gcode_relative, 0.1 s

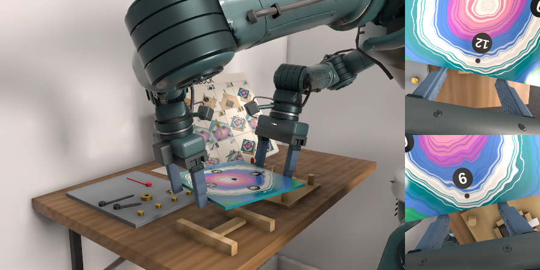R 294 86 82, 5 21 -98, 98 -21 1, 76. L 338 302 83, -5 -20 -98, -98 20 1, 76. Base. Camera -147 773 354, 67 -70 -23, -72 -69 0

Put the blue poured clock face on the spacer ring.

T1 G91 G1 X-0.8 Y-14.7 Z2.9 A-0.1 B0.2 C-4.4 S76.0
T2 G91 G1 X14.0 Y-19.6 Z3.1 A0.0 B0.0 C-4.4 S76.1
